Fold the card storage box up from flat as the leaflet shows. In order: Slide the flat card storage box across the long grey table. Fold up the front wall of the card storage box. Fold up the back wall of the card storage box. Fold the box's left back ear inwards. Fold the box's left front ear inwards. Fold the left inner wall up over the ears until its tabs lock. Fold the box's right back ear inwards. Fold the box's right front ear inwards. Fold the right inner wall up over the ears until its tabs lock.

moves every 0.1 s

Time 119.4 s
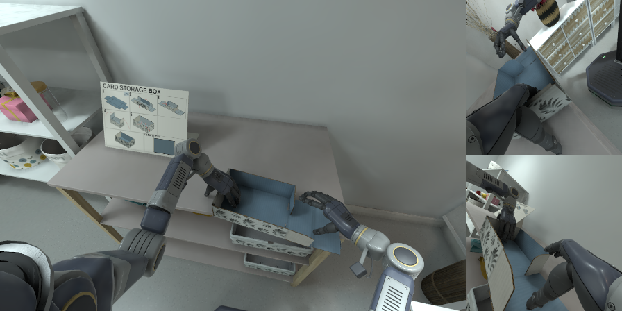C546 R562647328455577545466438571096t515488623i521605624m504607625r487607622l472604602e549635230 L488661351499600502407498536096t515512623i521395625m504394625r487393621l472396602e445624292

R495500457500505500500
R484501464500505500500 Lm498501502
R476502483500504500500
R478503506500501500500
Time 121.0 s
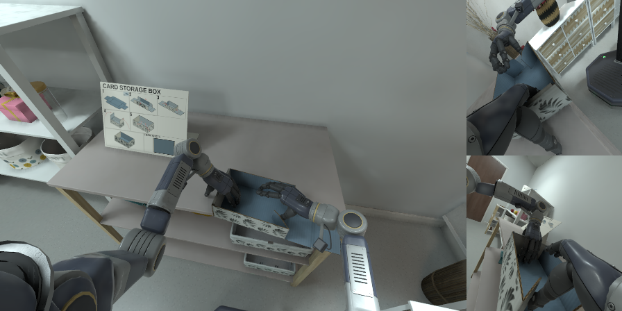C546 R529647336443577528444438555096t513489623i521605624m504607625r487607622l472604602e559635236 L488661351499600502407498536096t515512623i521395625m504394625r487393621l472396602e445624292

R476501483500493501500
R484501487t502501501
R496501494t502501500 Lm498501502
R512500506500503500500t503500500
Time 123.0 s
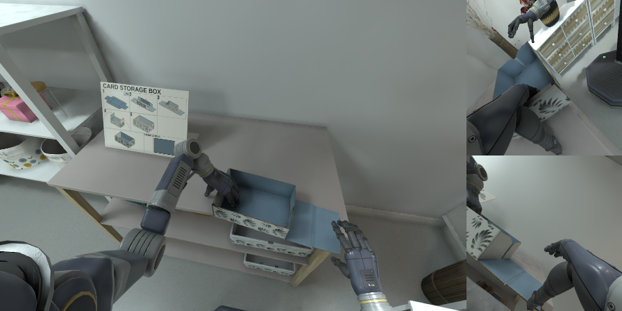C546 R575648306495557582497418557096t515488623i521605624m504607625r487607622l472604602e514623225 L488661351499600502407498536096t515512623i521395625m504393626r487393621l472396602e445624292

hold
R501504500501501500500
R502513500504503500500
R502520500507504501500 Lm499501502
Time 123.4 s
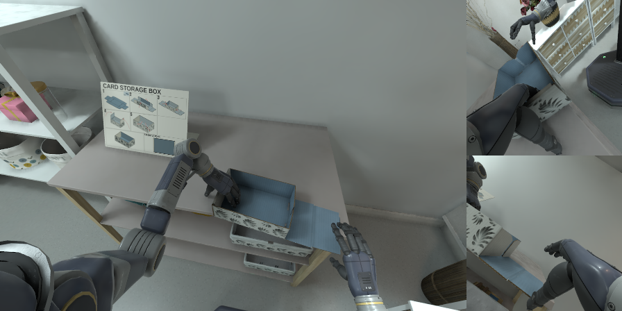C546 R576652306498553584499415553096t515488623i521605624m504607625r487607622l472604602e514623225 L488661351499600502407498536096t515512623i521395625m504393626r487393621l472396602e445624292

R502522499508504500500
R502519502507504500500
R504511509 Lm498501501
R506503514
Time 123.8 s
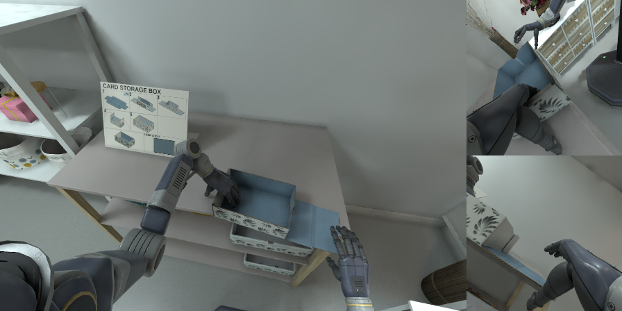C546 R577658309501546589501411546096t515488623i521605624m504607625r487607622l472604602e516625227 L488661351499600502406498535096t515512623i521395625m504393625r487393621l472396602e445624292

R506501516
R505497514500499500500 Lm498502502
R502487508500497500500
R500478503499495500500
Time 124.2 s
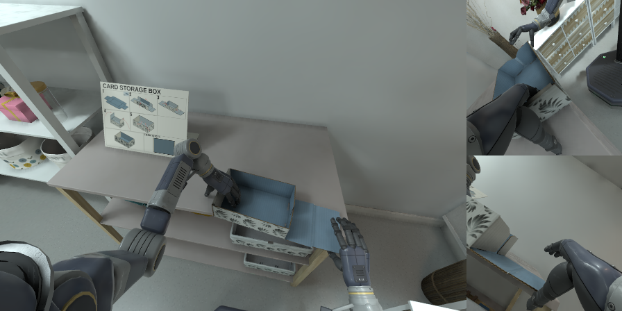C546 R578654313498547588499412547096t515487623i521605624m504607625r487607622l472604602e519627227 L488661351499600502407498535096t515512623i521395625m504393625r487393621l472396602e445624292

R498471502497491500500
R494466504496486500500e509504498
R490463506494483499500
R484462509491481498500
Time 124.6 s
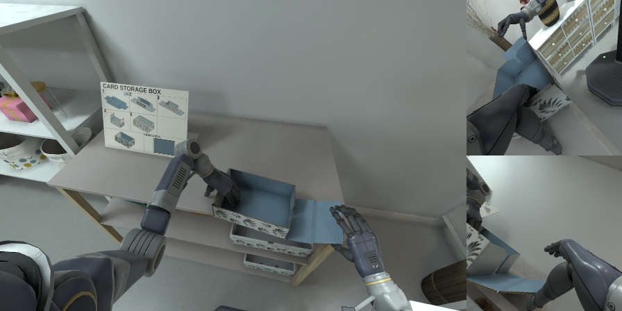C546 R574639315480554582487416552096t515486622i521605624m504607625r487607622l472604602e523628226 L488661351499600502407498535096t515512623i521395625m504393625r487393621l472396602e445624292

R478463513490481497500t500502501
R474467515491481496500
R470471517491482496500t499503501
R468475519492484496500t499503501 Lm499502503
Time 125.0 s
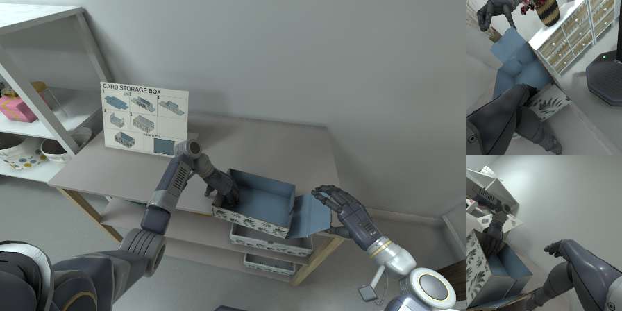C546 R561625321463567565466426558096t515487623i521605624m504607625r487607622l472604602e536633226 L488661351499600502406498535096t515512623i521395625m504393625r487393621l472396602e445624292

R466480520493487497500t499503501
R466484520495490497500
R466488519496492497500
R467492519497494498500
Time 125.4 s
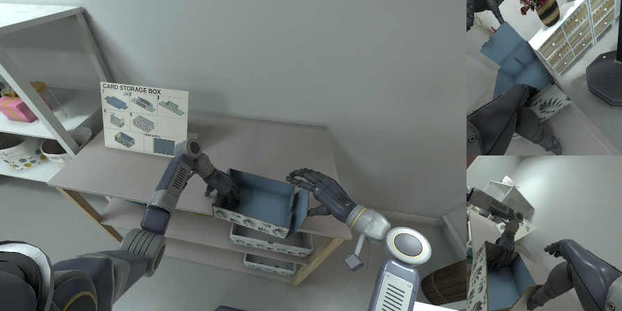C546 R545619329458574553454433558096t514488623i521605624m504607625r487607622l472604602e550635229 L488661351499600502406498535096t515512623i521395625m504394625r487393621l472396602e445624292

R469496518499495500500
R480499510500499500500
R505502494498507499500t501502501
R527504480497513498500t501503501i500499500m500499500r500496500l500498501
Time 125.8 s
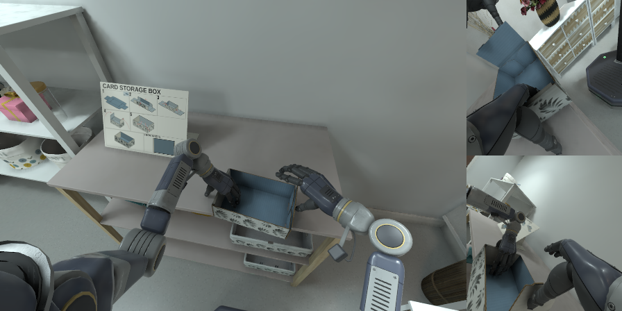C546 R542619330462576552455435562096t514489623i521605625m504607625r487607622l472604602e551635230 L488661351499600502407498535096t515512623i521395625m504394625r487393621l472396602e445624292

R536506475496515498500t501508502i500495501m500497500r500493500l500495503
R538509474495516499500m500497501 Lm498502502
R542513472495517501500t500509502i500497501m500495501r500494500l500496502
R546516470495518502500t500507502i500499500l500497502e466492496
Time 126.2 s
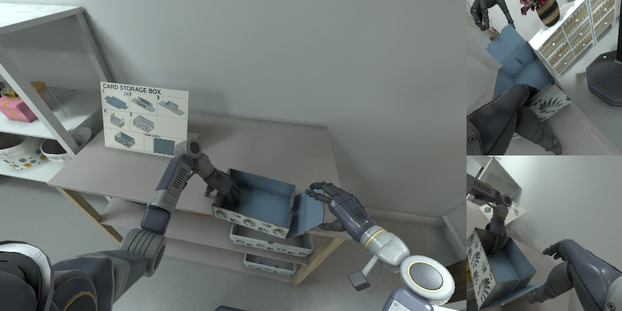C546 R560623318475580555473440575087t515498625i521596627m504602626r488599622l472598605e537633223 L488661351499600502406498535096t515512623i521395625m504394625r487393621l472396602e445624292

R547517469495519503500t500507502m500496500r500498500l500499500e471493502
R546518470494517504500t501506501i500498500r500499500l500499501e483496506
R542522473492511505500t500506501i500498500m500498500r500499500e500501511
R538526477490507505500t500495498i500501499m500496500r500495500l500498501 Lm498502502
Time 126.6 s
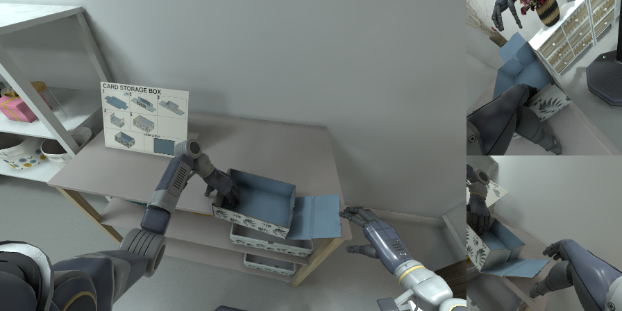C546 R579632305481584552494447584077t515505627i521594627m504599626r488597622l472597606e530631226 L488661351499600502406498535096t515512623i521395625m504393625r487393621l472396602e445624292

R531528482490503506500t500498498m500496500
R521529488491501506500t500499497i500495498m500491499r500495500
R506532495493499504500t500500498i500499499m500496499r500496500l500497501
R496528500496499502500t500501499i500498499m500495500l500497501
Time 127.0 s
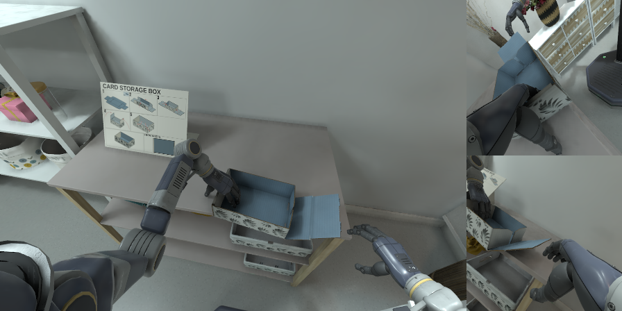C546 R585646300475587542498457590074t515503624i521592625m504592625r488591622l472593608e534633229 L488661351499600502407498535096t515512623i521395625m504394625r487393621l472396602e445624292

R495515501498499501500t500503500i500499500
R498504501t500509500i500494500m500497500
Rt500502500i500498500m500499500
Rt500498500i500499500
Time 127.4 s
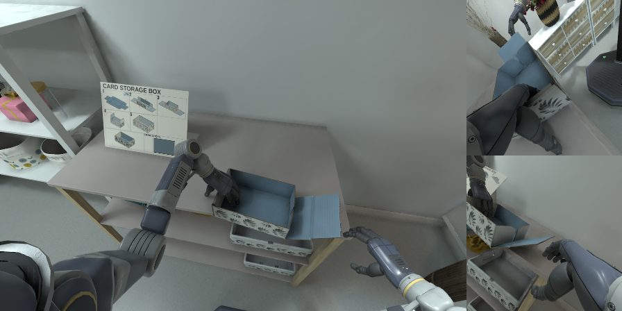C546 R585648300475588541498457590066t515508624i521589625m504589625r488590622l472591608e534632228 L488661351499600502407498535096t515512623i521395625m504394625r487393621l472396602e445624292

Rt500496500
Lm498501503
R500500501
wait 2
R490492506500499500500
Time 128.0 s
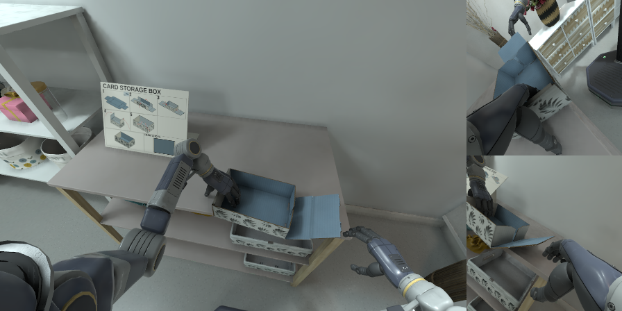C546 R584647301475588541498457590070t515505624i521589625m504589625r488590622l472591608e534632228 L488661351499600502407498535096t515512623i521395625m504394626r487393621l472396602e445624292

R480483511500498500500t500501500i500499500r500498500l500498501
R477480513500497500500t500506500i500497500m500499500 Lm498501502
R476480513500497500500t500511500i500494500m500497500
R475482514500496498500t501516499i500492500m500495499 Lm499501501
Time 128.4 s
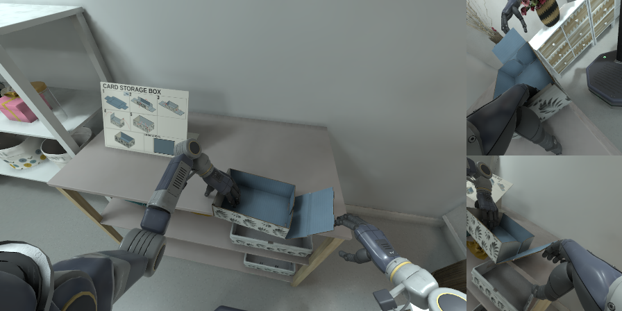C546 R573638306473588539494458590060t515512624i521585625m504588625r488588622l472590609e532632225 L488661351499600502407498535096t515512623i521395625m504394626r487393621l472396602e445624292

R475484515501495496500t500499500i500499500m500497500r500498500l500498500
R474487516501494495500l500501500
R473489516501493494500l500500499
R472492517500491493500i500502500l500499500
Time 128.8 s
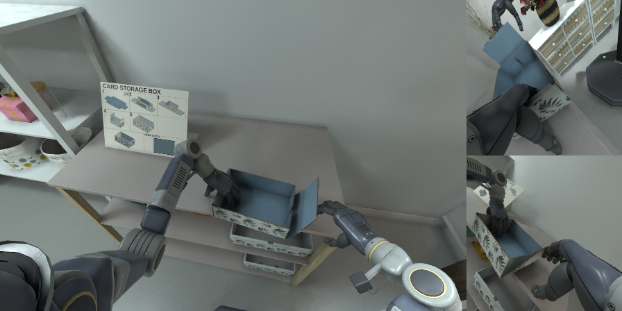C546 R562633313477590538481458589061t515509624i521585625m504585625r488586622l472589609e534632222 L488661351499600502406498535096t515512623i521395625m504393625r487393621l472396602e445624292

R472496519500489492500
R473500520500487491500i501502500
R474504520500486491500
R478507518499483494500
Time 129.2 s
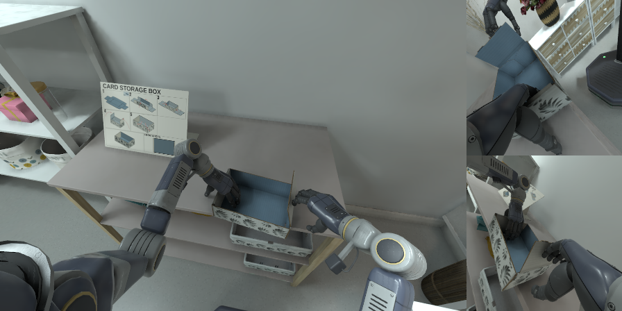C546 R550633322482593533457463582061t515509624i521585625m504585625r488586622l472587609e544634224 L488661351499600502406498535096t515512623i521395625m504393625r487393621l472396602e445624292

R482509515498480496500
R485513513496478497500
R488517513495476497500
R491519513495474495500e540496532 Lm498501503
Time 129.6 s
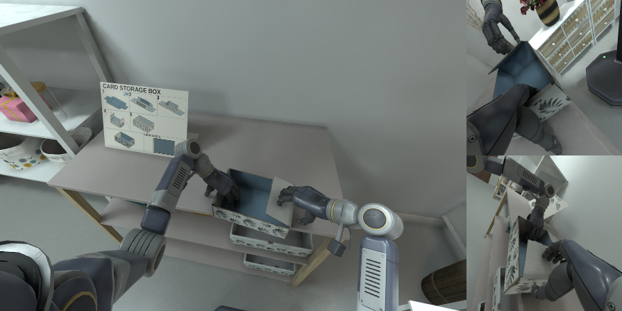C546 R543639327478596520429470564062t515509624i521585625m504585625r488586622l472587609e559635236 L488661351499600502406498535096t515512623i521395625m504394625r487393621l472396602e445624292

R495520513496473494500i500503500
R499521511496475494500
R499521509497479494500t500504500i500496500m500496500r500496500l500496500
R499518506498485495500t500505500i500497500m500499500r500495500
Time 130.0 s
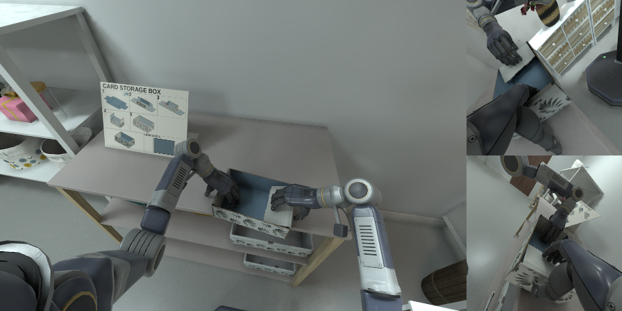C546 R542648331482598507409481536059t515510624i521585625m504584625r488584622l472585609e573631250 L488661351499600502407498535096t515512623i521395625m504393625r487393621l472396602e445624292

R498514504499489497500t500508500i500495500m500498500r500495500l500496500
R499513503499491498500 Lm498502502
R500512503499492498500i500498500
R501512502500495498500t500506499i500496500m500496500r500496500l500496500
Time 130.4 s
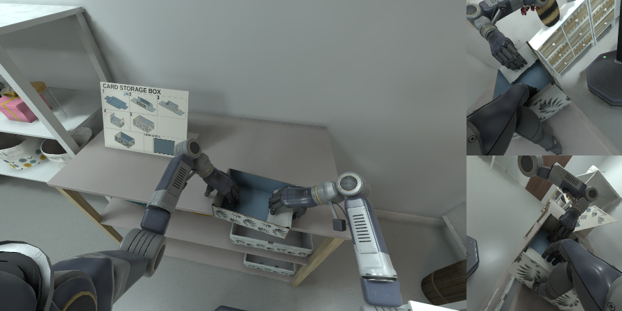C546 R542653332485599504404484523053t515515624i521583625m504583625r488581622l472582609e576629255 L488661351499600502407498535096t515512623i521395625m504394625r487393621l472396602e445624292

R501512500r500496500
R502512499500500499500i500495500m500496500r500496500l500496500
R502511499t500507500i500495500m500497500r500497500l500497500
R503507499t500507500i500495500m500497500r500497500
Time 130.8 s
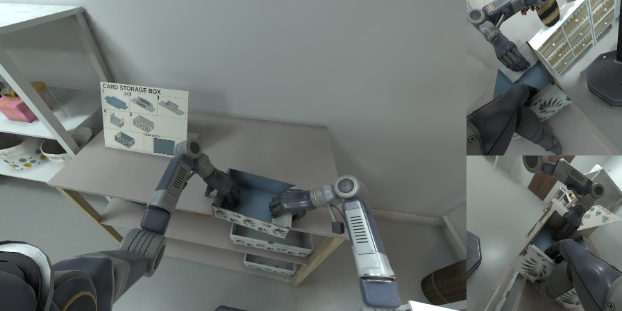C546 R543658332486599504404485522044t515519624i521579625m504578625r488576622l472577609e576629254 L488661351499600502407498535096t515512623i521395625m504394625r487393621l472396602e445624292

R503503499t500508499i500494500m500496500r500497500l500498500
R503501499t500509499i500493500m500496500r500497500l500497500
R504500499t501509498i500492499m500495499r500497500l500497500
R504500499t501510498i500492498m500495499r500497500l500497500
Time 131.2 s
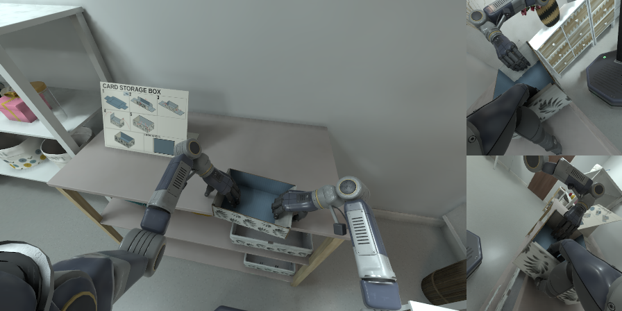C546 R545658331486599504404485522034t515525623i521575625m504574624r488572622l472574609e576629254 L488661351499600502407498536096t515512623i521395625m504394625r487393621l472396602e445624292

R503500499t501510498i499491498m500495499r500496500l500497500
R503499499t501510498i499492499m500496500l500497500
R503499499t501510498i500492499m500496500r500497500l500497500
R503499499t501511498i500492499m500496500r500497500l500497500
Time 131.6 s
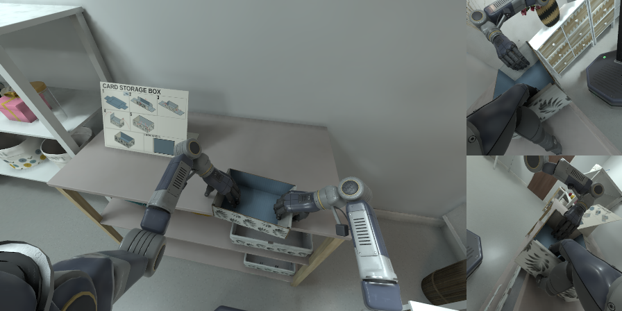C546 R546658331486599504404485523025t515531623i521571625m504570625r488569622l472571609e576629253 L488661351499600502407498536096t515512623i521395625m504393625r487393621l472396602e445624292

R504499499t501512497i500489498m500495499l500497500
Rt501513497i500488498m500493499r500496499l500497500
Rt501513496i500486497m500492498r500496499l500497500 Lm497502502
Rt502515496i500485497m500492498
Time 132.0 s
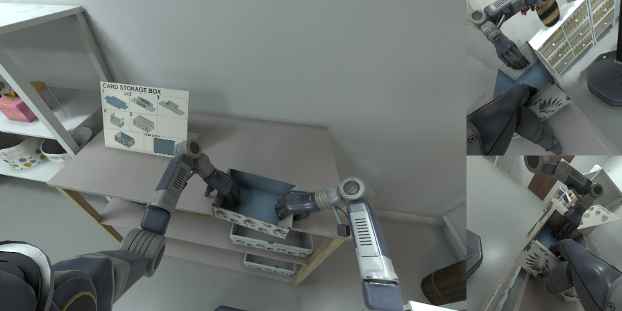C546 R546658330485599504404485522022t515532623i521570625m504569625r488567622l472567609e576629253 L488661351499600502407498536096t515512623i521395625m504393625r487393621l472396602e445624292

Rt502517494i499485496m500491497r500496499l501498500
Rt502518494i499484496
Rt502519493r500496499
Rt502520493i500484495m501491497 Lm498503502
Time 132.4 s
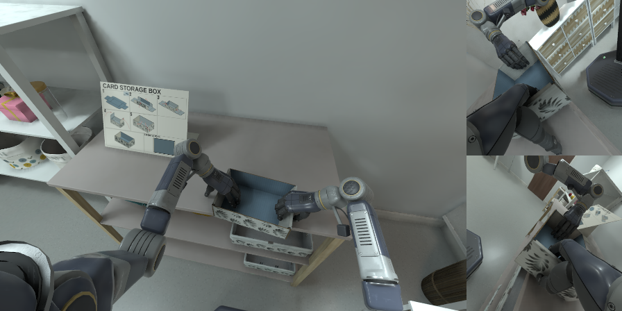C546 R546658330485599504404485522021t515532623i521569625m504568625r487566622l473566609e576629253 L488661351499600502407498536096t515512623i521395625m504393625r487393621l472396602e445624292

hold
Rt503522492i500483495m501491497r500496499
Lm498503503
Rt503524490i499481494m500490496r500496499l500498500
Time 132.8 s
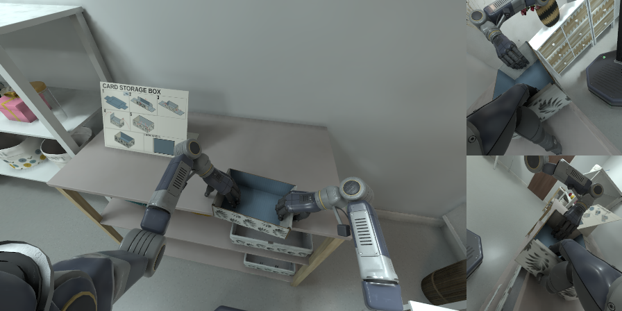C546 R547658330486599504404485522017t515534623i522567625m505566624r487565621l473565609e576629253 L488661351499600502407498536096t515512623i521395625m504393625r487393621l472396602e445624292

Rt503525489m500490496r501496499
hold
Rt503526488i499482494m500491497r500497499l500499500
hold
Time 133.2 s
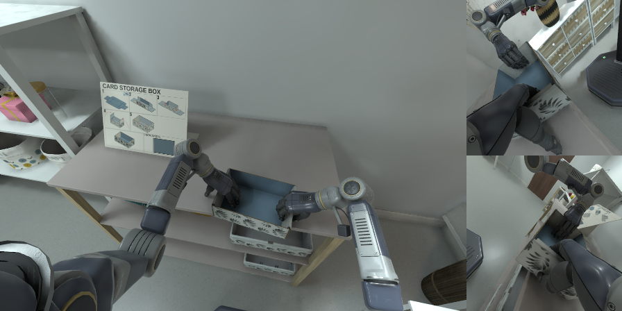C546 R547658330486599504404485523012t515536622i521563624m504562623r488562621l473563609e576629253 L488661351499600502407498536096t515512623i521395625m504394625r487393621l472396602e445624292

hold
Rt504526489m500492498r500498500l500498500
hold
hold
